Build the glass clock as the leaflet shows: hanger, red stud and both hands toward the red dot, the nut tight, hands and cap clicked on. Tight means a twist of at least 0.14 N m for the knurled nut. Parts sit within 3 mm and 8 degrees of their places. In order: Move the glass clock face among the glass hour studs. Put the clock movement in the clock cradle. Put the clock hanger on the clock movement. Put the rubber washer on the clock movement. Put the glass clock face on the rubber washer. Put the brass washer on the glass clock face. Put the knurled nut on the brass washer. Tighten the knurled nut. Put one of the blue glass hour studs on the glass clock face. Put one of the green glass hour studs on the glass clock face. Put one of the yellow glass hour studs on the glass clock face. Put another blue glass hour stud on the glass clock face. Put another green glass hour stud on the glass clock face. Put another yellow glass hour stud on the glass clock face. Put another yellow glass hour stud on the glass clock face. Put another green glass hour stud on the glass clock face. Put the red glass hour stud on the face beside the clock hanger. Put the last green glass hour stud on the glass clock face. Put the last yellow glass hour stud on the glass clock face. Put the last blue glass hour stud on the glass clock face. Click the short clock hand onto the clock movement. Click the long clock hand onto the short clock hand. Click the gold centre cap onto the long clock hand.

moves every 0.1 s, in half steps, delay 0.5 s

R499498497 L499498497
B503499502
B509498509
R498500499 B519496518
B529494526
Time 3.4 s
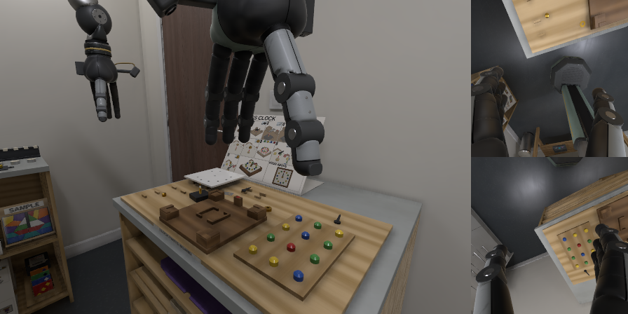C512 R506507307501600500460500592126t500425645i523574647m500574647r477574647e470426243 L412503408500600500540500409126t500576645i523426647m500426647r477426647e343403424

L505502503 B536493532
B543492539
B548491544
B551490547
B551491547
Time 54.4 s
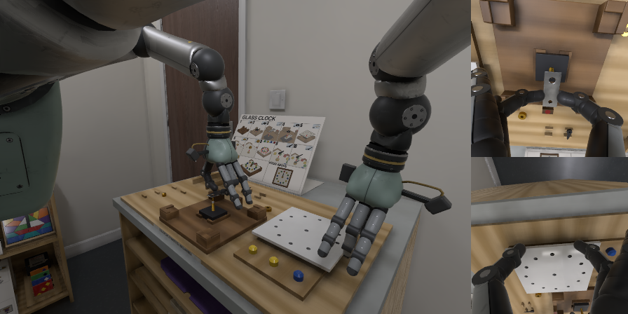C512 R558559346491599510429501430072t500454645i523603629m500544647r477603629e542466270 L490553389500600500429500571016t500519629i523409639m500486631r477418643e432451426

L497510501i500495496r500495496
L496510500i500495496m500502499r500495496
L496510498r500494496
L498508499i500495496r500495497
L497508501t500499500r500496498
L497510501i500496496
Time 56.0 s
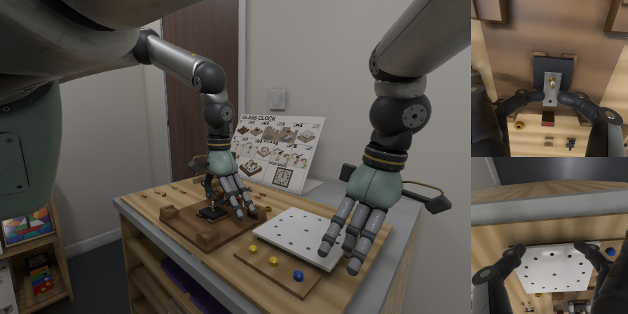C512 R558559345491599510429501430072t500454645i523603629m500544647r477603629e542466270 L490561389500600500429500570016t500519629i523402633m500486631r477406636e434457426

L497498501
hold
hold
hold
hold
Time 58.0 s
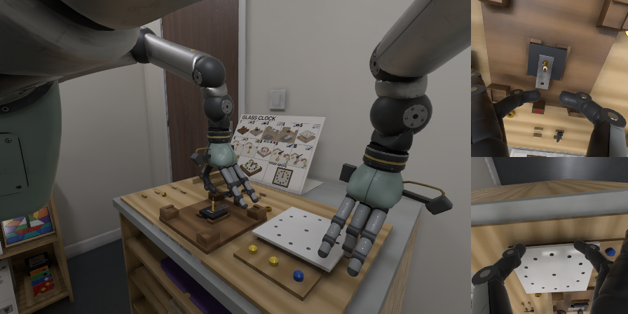C512 R558559345491599510429501430072t500454645i523603629m500544647r477603629e542466270 L489555401500600500413500550026t500523629i523402633m500479631r477399631e427455432

L487508601500438500500
L487510601500438500500
L489514597500440500500
L490518596502442501500
L489524593502442501500e502526505
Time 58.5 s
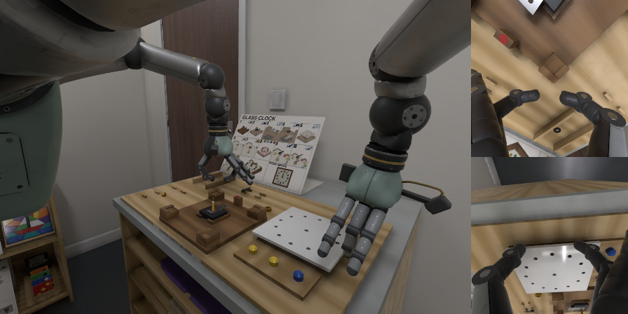C512 R558559345491599510429501430072t500454645i523603629m500544647r477603629e542466270 L488555425500600500400500499026t500523629i523402633m500479631r477398629e417459441

L490530582501448498500e507528504
L492536556501466498500
L495536529503482499500
L497520510
hold
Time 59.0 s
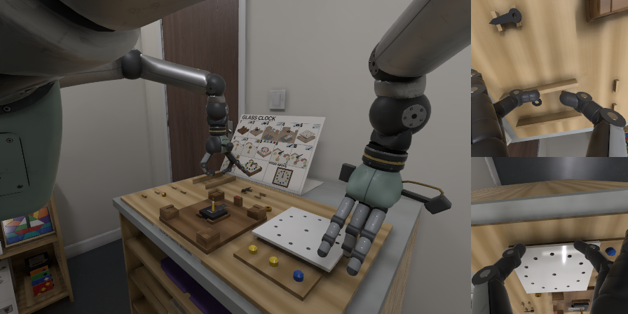C512 R558559346491599510429501430072t500454645i523603629m500544647r477603629e542466270 L485560454500600499420499441026t500523629i523402633m500479631r477398629e414466445

hold
hold
L496500498
hold
L498500499
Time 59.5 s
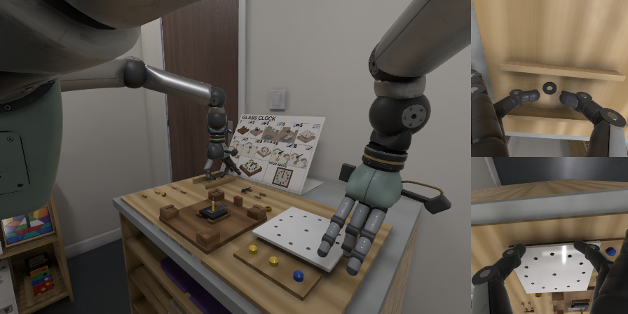C512 R558559346491599510429501430072t500454645i523603629m500544647r477603629e542466270 L484567463501600500431500427026t500523629i523402633m500479631r477398629e415471445

L500502500
L500506500
L497508501
L496510500
L496510500
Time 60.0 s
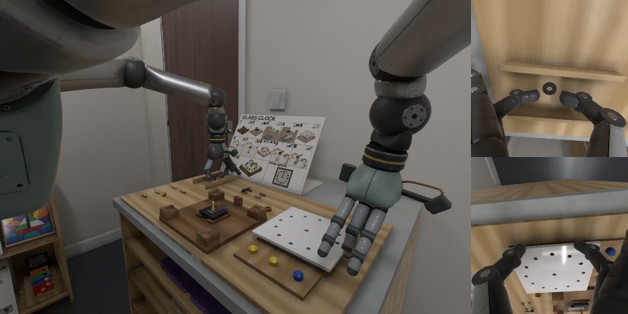C512 R558559346491599510429501430072t500454645i523603629m500544647r477603629e542466270 L484567463501600500431501427026t500523629i523402633m500479631r477398629e415471446

L498510499
L498508499
L496498498
hold
L497498501
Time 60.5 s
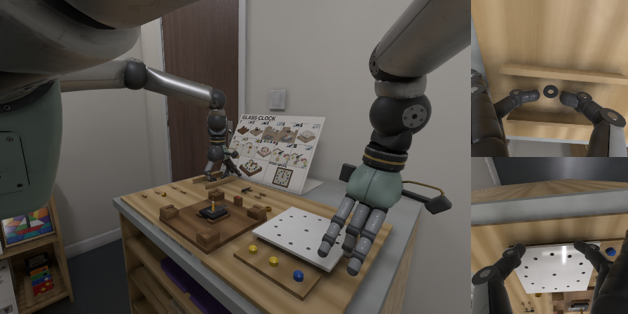C512 R558559346491599510429501430072t500454645i523603629m500544647r477603629e542466270 L484570463501600500431500428026t500523629i523402633m500479631r477398629e415473445

hold
hold
hold
Lt500496500m500504500
Lt500495500m500505500
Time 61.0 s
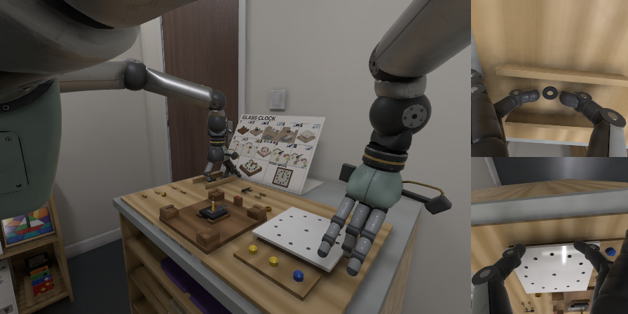C512 R558559346491599510429501430072t500454645i523603629m500544647r477603629e542466270 L484570463501600500431500428026t500523629i523402633m500479631r477398629e415473445

Lt500495500m500505500
Lm500505500
Lt500497500m500505500
Lt500502500m500501500
Lt500500499i500497497m500503498r500501501
Lt500498498i500501500m500505497r500505504
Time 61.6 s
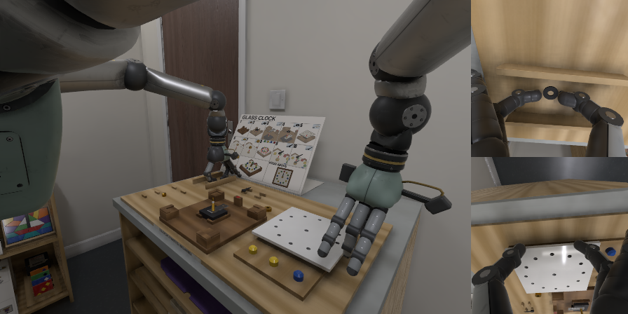C512 R558559346491599510429501430072t500454645i523603629m500544647r477603629e542466270 L484570463501600500431501428018t500519629i523402633m500483631r477398629e415473446

L498500499i500503502r500506505
L498502499t500496498i500503502m500506497r500506505
L496502498i500502501r500506505
Li500502501r500507505
Lr500507504
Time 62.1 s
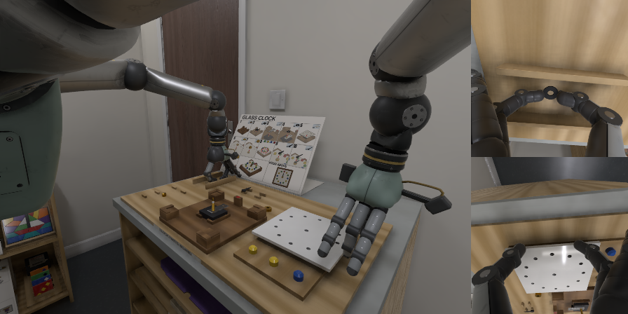C512 R558559346491599510429501430072t500454645i523603629m500544647r477603629e542466270 L484570463501600500431501428016t500519629i523403634m500486631r477399630e415473445

Li500502501r500507504
hold
Lr500507504
hold
L496488498
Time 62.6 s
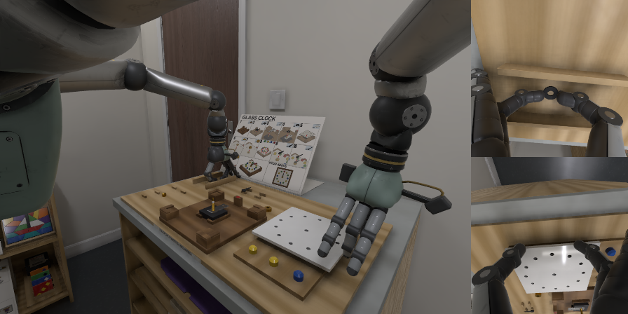C512 R558559346491599510429501430072t500454645i523603629m500544647r477603629e542466270 L485570463501600501431501427016t500519629i523407637m500486631r477407636e415473446

L495472493498504504500
L496456473498514504500
L498442445497530501500r500503502
L499442423498544499500
L498452407498554499500r500503502
L499464401499558502500e507464486
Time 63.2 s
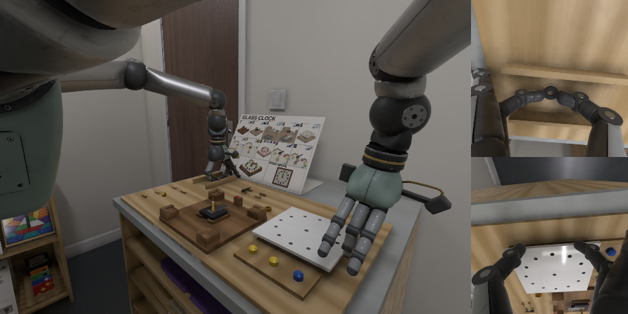C512 R558559346491599510429501430072t500454645i523603629m500544647r477603629e542466270 L484567463501600500430501428016t500519629i523412640m500486631r477413640e415472445

L500474399499560502500e516468481
L500478397497560501500e519472480
L499482396497560501500
L499484396498560499500
L498490398498560499500
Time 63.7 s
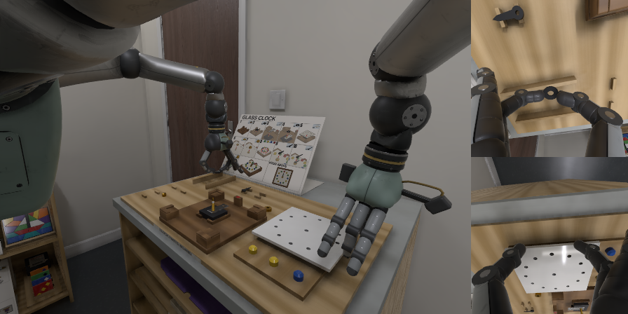C512 R558559345491599510429501430072t500454645i523603629m500544647r477603629e542466270 L485554442500600500407500462016t500519629i523413641m500486631r477416642e413462444

L499492396499560502500
L499494396499560502500
L500496399497558501500e542484461
L500498403498556499500
L499504419498548499500
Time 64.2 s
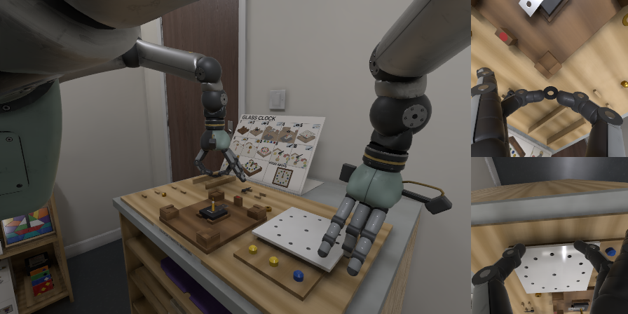C512 R558559345491599510429501430072t500454645i523603629m500544647r477603629e542466270 L485550414500600499402500518016t500519629i523413641m500486631r477417642e419455439

L496510446500532500500
L497510474500516500500
L496506489
hold
L497498501498500499500
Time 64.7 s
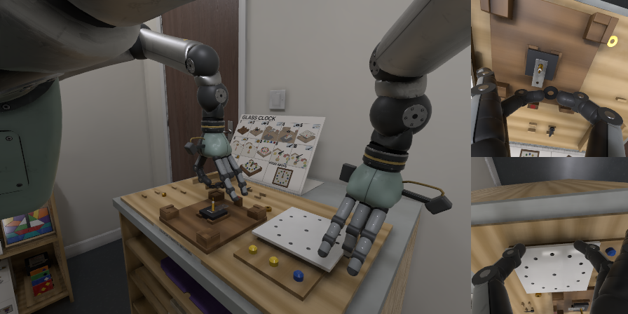C512 R558559345491599510429501430072t500454645i523603629m500544647r477603629e542465270 L486550388498600500424499565016t500519629i523413641m500486631r477417642e430452429

hold
hold
L497500501t500497498m500505498
L499504502501498498500t500498499i500494496m500504499r500498499
L501508503i500492495m500503499r500495498
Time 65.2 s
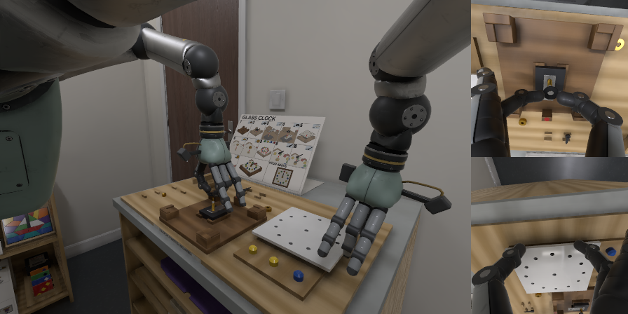C512 R558559346491599510429501430072t500454645i523603629m500544647r477603629e542465270 L486552385498600499429499571016t500519629i523413641m500486631r477417642e432452427

L499510502501500498500i500492494r500494497
L498510499i500493495r500494496
L496510498r500495496
L496510500i500499499m500502499r500495497
L497510501t500499500i500498498r500496497
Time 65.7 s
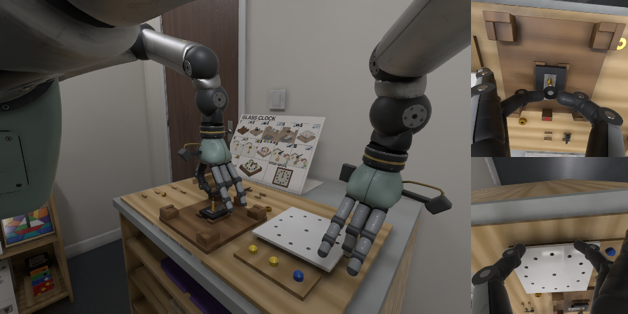C512 R558559345491599510429501430072t500454645i523603629m500544647r477603629e542465270 L486553385499600499429500570016t500519629i523410640m500486631r477415641e432453427

L497510501r500497498
L498510499i500500499
L496510498t500499499r500498499
L496510500i500501501r500498499
L497510501i500499500
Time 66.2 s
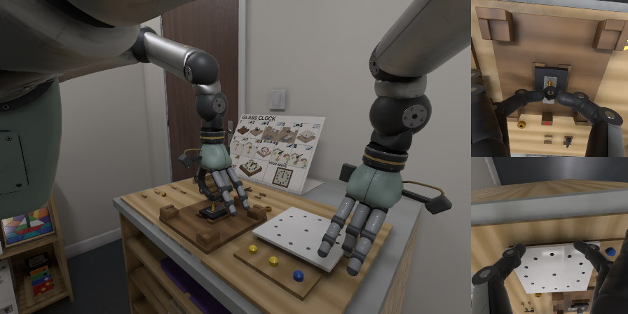C512 R558559345491599510429501430072t500454645i523603629m500544647r477603629e542465270 L486556385499600500429500570016t500519629i523405635m500486631r477406636e433455428

L497510501r500499499
L497510501r500498498
L497510501
L498510499r500501500
L496510498
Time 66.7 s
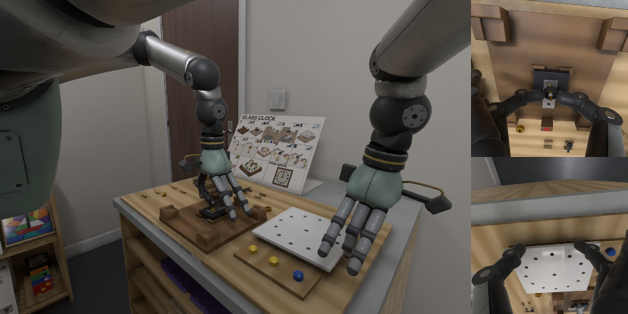C512 R558559345491599510429501430072t500454645i523603629m500544647r477603629e542465270 L486559385499600500429500570016t500519629i523403634m500486631r477403634e434457428

L496508500
hold
hold
R497498501503500504500 Lt500499500r500499500
R497498501505500507500 L497498501m500501500r500499500
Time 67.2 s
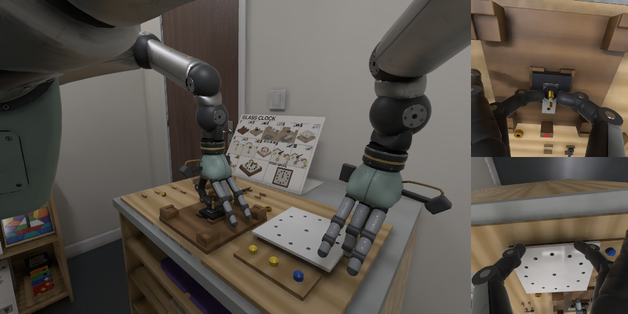C512 R558559345491599510429501430072t500454645i523603629m500544647r477603629e542465270 L487563385499600500429500570016t500519629i523403634m500486631r477404634e434459428

Lt500501500m500499500r500501500
R498498499 L498494499
L498476499t500502500m500498500e499484493
L500456500500502500500t500504500i500497498m500495500r500496498e493468492
L513440497501520498500t500507500i500496496m500492500r500494496
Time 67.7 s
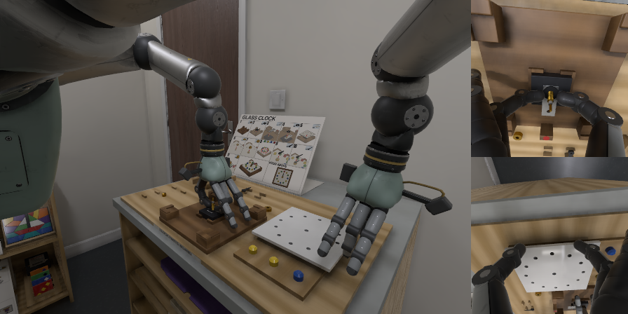C512 R558559346488598512429500430072t500454645i523603629m500544647r477603629e542466270 L486563385499600500429500571016t500519629i523403634m500486631r477403634e434460428

L530434495504544496500t500509501i500496496m500489500
L549452491505566494500t500511501i500496497m500488500r500498498
L561476490504582493500t500512504m500488502r500496496
L567492491503586490500t500512509m500489507r500496496e523484460
L569498492501590489500t500512512m500490511e522488462
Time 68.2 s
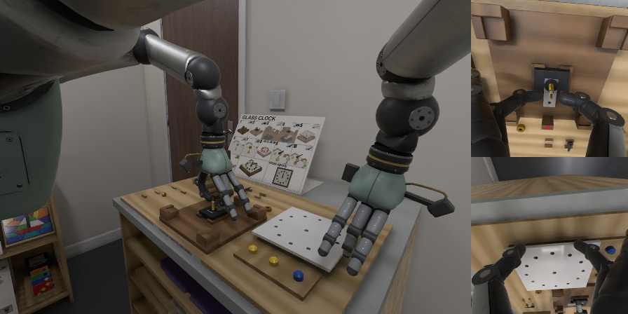C512 R558559346488598513429500430072t500454645i523603629m500544647r477603629e542466269 L488555385500600500433500575024t500523629i523401633m500481631r477400631e433454426

L564502492499590488500t500511512m500493512e523498467
L565508490496590489500t500506508m500493509e524506470
L563520491496584489500
L555530492496576489500t500500501r500496496
L538536497496552494500
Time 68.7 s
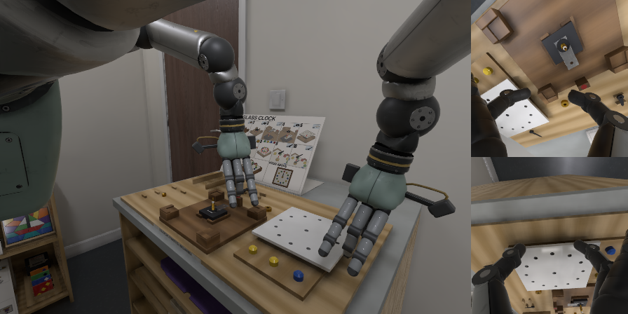C512 R558559346488598513429500430072t500454645i523603629m500544647r477603629e542466269 L505548383507600500500500600059t500539637i523398629m500463638r477401633e438447416

L516534499497526496500
L504522500499512497500
Lr500496496
hold
hold
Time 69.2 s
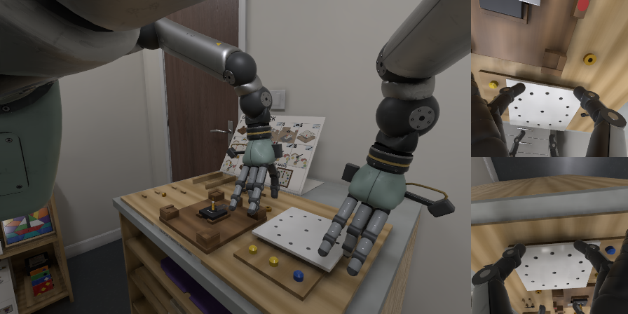C512 R558559346488598513429500430072t500454645i523603629m500544647r477603629e542466269 L521556381510599489567501574073t500546646i523398629m500456647r477402633e445451409

R496512500 L497512496501498498500
R494524499 L497524492r500496496
R494526499 L497528492e513532502
R496522500 L499524497e511534505
R495516502 L499516497
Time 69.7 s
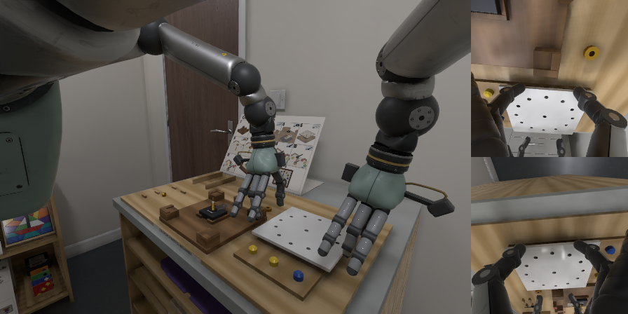C512 R558559346488598513429500430072t500454645i523603629m500544647r477603629e542466269 L522558380511599488570501572072t500545645i523398629m500456647r477402633e446453409

R493506505 L500506496r500496496
R490500506 L501500494
R490498506 L504498493
R489498508 L506498492
R488496510 L507498490r500496497
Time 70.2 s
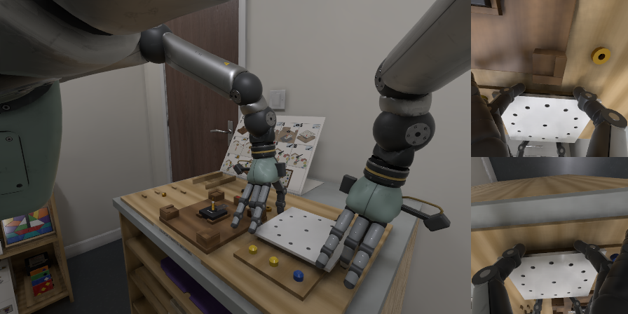C512 R557565346488598512429500430072t500454645i523603629m500544647r477603629e542469270 L522564379512599489569500572072t500545645i523398629m500456647r477403634e448459409

R488496510502498501500
Lt500501500
Lm500501500r500496496
Rt500500499
R488494510m500499500 L505494489r500496497
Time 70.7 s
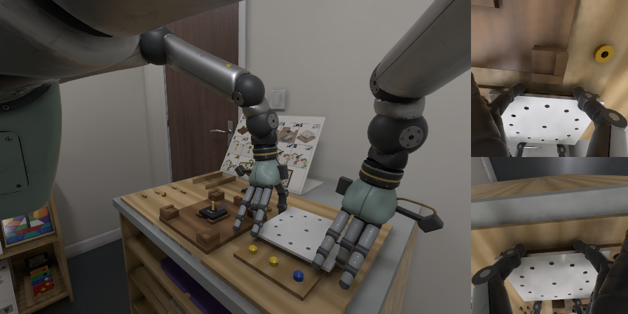C512 R556566347488599512429500430072t500454645i523603629m500544647r477603629e542469271 L523565379511599489569500573072t500545645i523398629m500455647r477403634e449460408

R486484511 L506484488m500502500r500498498
R482470513 L505472487r500497497
R470454519 L494454490m500502499
R456446525m500501500 L479444496t500501500
R442446531 L464444504t500501500
R433454535t500502501 L454454511
R426464539e499478524 L448464514496500498500
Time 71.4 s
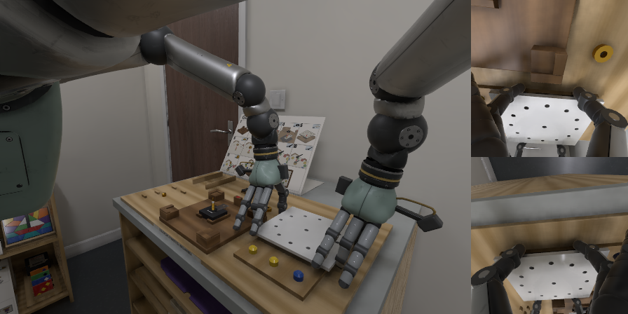C512 R556564347488599512429500430072t500453644i523603629m500543647r477603629e542468271 L523563379511599490569500573072t500545645i523398629m500456647r477399630e448458408

R424470540 L445470515
R422474539m500502500 L445474515m500500501
R420478538 L443478516e454478533
R420484538502498501500t500502500 L441482515496500498500e452480532
R420486538 L443484516
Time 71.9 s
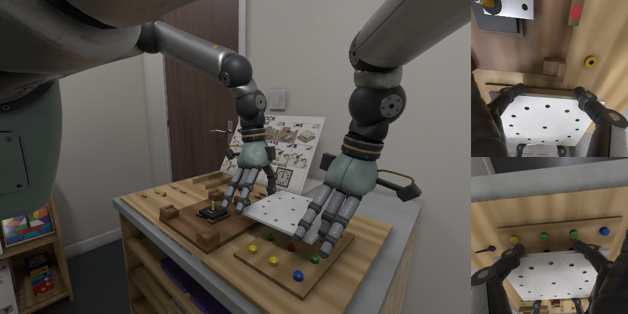C512 R546553351488599512428500430072t500453645i523603629m500543646r477603629e541463272 L513552383511599490569499572072t500546645i523398629m500457646r477397629e438449418

R419488540 L444486519
R419490540t500502500 L442490518
R419494540e497486555 L442494518
R420496538 L444496517
R420500538 L444498517
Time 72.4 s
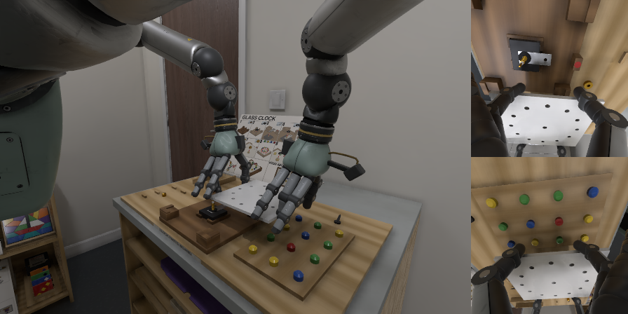C512 R526549359488599512428500430072t500454645i523603629m500544646r477603629e541460279 L494548391511599489569500572072t500546645i523398629m500456647r477397629e424443428

R426504536 L450504515e457500523
R445510528 L470510507e475502514
R465514520 L487512498
R478508512 Lt500500499
Lt500499500
